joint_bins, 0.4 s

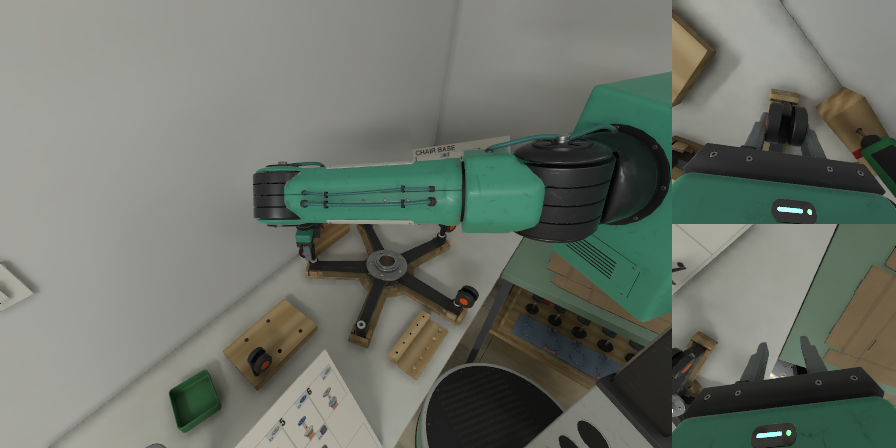R joints 73 47 -107 115 -115 69 102, 452 -207 167, 0 0 -100, -45 -89 1, 47. L joints 75 58 -114 74 93 -52 84, 574 513 104, -1 -1 -100, 92 -38 0, 42. Torso joints 808. Base. Camera -168 610 852, 74 -19 -65, -30 -95 -5

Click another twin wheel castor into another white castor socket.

128 128 128 128 128 128 128 109 128 124 122 123 132 133 126 75 127 128 128 128
